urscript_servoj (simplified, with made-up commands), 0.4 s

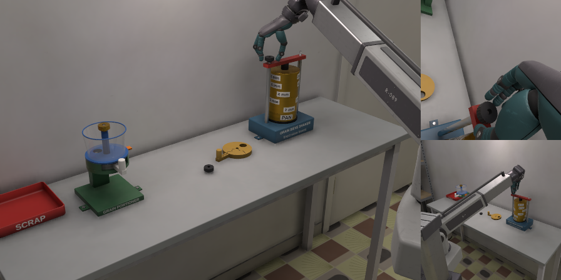R joints 36 110 212 31 -88 -54, 676 -324 285, 0 -1 -100, 92 40 0, 38, tips 15 21 122, 21 74 123, 4 74 123, -13 75 120, -28 77 107. Torso joints 503. Camera -3 1144 765, 47 -77 -44, -85 -52 0
servoj([0.6212, 1.9129, 0.212, 0.5329, -1.5431, -0.9504])
rq_move(150)
set_thumb([0.015, 0.021, 0.122])
set_index([0.021, 0.074, 0.123])
set_middle([0.004, 0.074, 0.123])
set_ring([-0.013, 0.075, 0.120])
set_little([-0.028, 0.077, 0.107])
set_torso([0.503])

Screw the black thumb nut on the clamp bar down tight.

servoj([0.5922, 1.9131, 0.213, 0.5224, -1.5297, -0.9248])
set_thumb([0.015, 0.020, 0.122])
set_middle([0.004, 0.074, 0.124])
set_little([-0.027, 0.074, 0.108])
